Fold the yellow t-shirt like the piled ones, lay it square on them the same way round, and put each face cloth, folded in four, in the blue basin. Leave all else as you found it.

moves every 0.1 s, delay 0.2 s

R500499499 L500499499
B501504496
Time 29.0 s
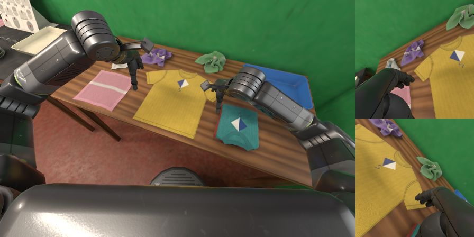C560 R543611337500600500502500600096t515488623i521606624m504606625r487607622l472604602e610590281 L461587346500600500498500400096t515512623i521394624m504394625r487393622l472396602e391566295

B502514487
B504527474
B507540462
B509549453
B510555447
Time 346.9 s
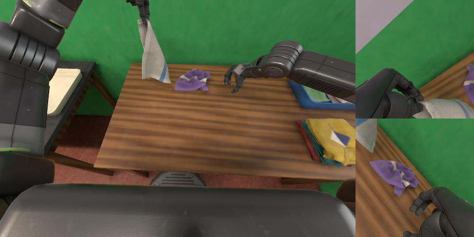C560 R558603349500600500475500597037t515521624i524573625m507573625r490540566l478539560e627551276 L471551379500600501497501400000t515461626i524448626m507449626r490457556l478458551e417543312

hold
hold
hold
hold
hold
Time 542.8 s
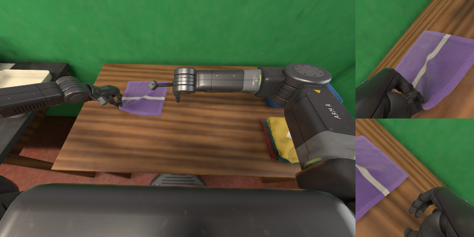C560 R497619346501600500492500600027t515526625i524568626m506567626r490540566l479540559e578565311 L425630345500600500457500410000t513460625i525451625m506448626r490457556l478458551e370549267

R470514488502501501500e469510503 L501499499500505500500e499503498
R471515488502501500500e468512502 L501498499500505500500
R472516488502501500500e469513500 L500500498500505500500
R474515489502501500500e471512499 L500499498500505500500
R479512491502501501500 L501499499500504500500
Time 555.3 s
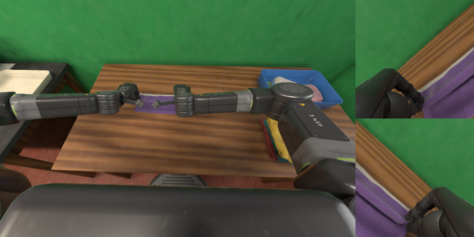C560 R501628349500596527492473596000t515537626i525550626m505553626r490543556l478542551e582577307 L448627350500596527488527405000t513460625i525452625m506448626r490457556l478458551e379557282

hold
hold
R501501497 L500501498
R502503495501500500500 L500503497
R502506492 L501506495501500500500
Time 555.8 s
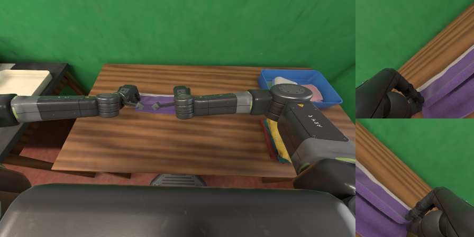C560 R501628349500596527492473596000t515537626i525550626m505553626r490543556l478542551e582577307 L448628350500596528488528405000t513460625i525452625m506448626r490457556l478458551e378558282

R503508490502500500500 L501508494502500500500
R502509489502500500500 L502510493502501500500
R502509489502500500500e500505498 L502510493502501500500
R502508491e500503499 L501508495
R502505493501500500500 L501506496501500501500
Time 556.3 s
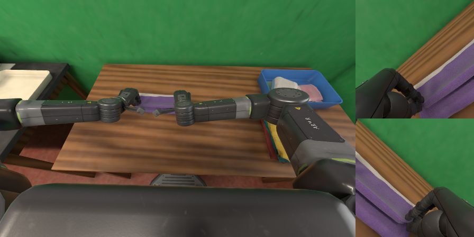C560 R501633345501595530492470595000t515537626i525550626m505553626r490543556l478542551e582580306 L449632348501595530488530405000t513460625i525452625m506448626r490457556l478458551e378561281

R502502496
hold
L500499499
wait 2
Rt504537483i494484493m500486491r500500501 Lt506466483i495514493m499516490r500500501l500501501
Rt502517493i498498498m500499496r501498503l500500502 Lt503486493i499497500m500501496r500501502
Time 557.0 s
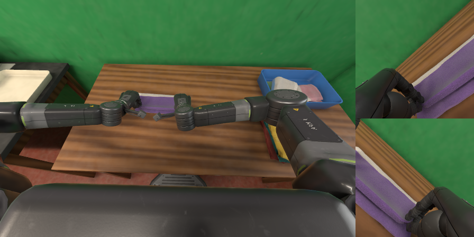C560 R501634343501595530492470595000t515537626i525550626m505553626r490543556l478542551e582581305 L449634347501595531487531406000t513460625i525452625m506448626r490457556l478458551e379562281

Rt501492498i500515500m502514499r500498505l501497505 Lt502511499i501483501m501485499r500501505l501503505
Rt501483499i501519499m503519501r500498508l501497508 Lt502519500i501483500m501481500r500502505l501502508
Rt500479499i500520498m503520501r500499507l501498506 Lt501523500i500480498m501481500r500501504
Rt500486500i499512499m501510500 Lt500514500i500488499m500490500
Rt500496500i500504500m501503500r500500502l500500501 Lt500505500i500494500m500497500r500500502
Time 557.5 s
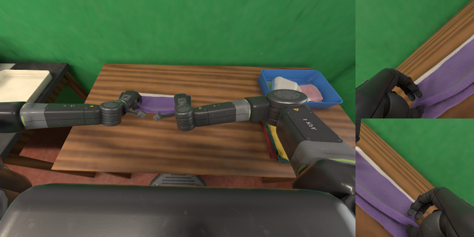C560 R502634343501595530492470595030t515525624i524569625m505570625r490540564l479539558e582581305 L448634347500595531488531406029t515475624i524433626m506430625r490459562l478461558e379562281

Ri500500501l500500501 Lr500500502
Lt500499500i500501500r500500502
Lt500499500i500501500m500501500r500500502
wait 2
R501496499500499500500 L500495499r500501501
R501492499499499500500 L499491499499500500500
R502485500497499500500 L498485500497500500500
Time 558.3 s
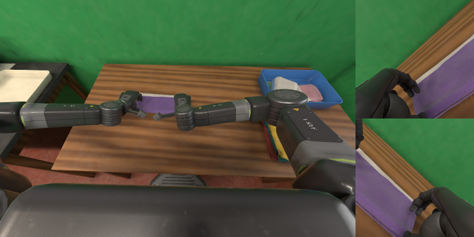C560 R502634343501595530492470595037t515521624i524573626m506573625r490540566l479539560e582581305 L448634347500595531487530406037t515479624i524427625m506427625r490459565l478461559e379562281

R502480500495499500500 L498480500495500500500
R502477500495498500500 L497477500495500500500e495480497
R502478500495498499500 L496477500495500500500
R501483499496499499500 L497482500496500500500
R501487499497499500500e501489503 L498487500497500500500
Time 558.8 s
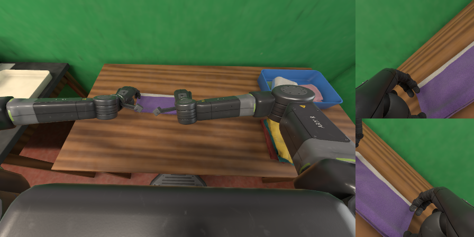C560 R502626343500597525489476596037t515521624i524573626m506573625r490540566l479539560e584575307 L447626347501597525488525404037t515479624i524427625m506427625r490460566l478461559e377555280

R501493499 L500493499
hold
hold
hold
R499498499499498500500t500494500i500506500m500506500 L498496499499500500500
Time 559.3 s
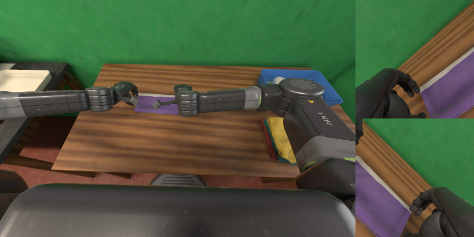C560 R502622343500598521488479597037t515521624i524573626m506573625r490540566l479539560e585573307 L446622347501598521488521403037t515479624i524427625m506427625r490460566l478461559e376553279

R498497500499495499500t500489500i500511500m500511500 L495494499
R496495501499491498500t500485500i500515500m500515500 L491491499498500500500
R494494501498488498500 L489490498
R492493501497485498500 L486487498498500500500
R492494502497483498500 L485486497497500501500
R491495502497483498500 L485486497497500501500
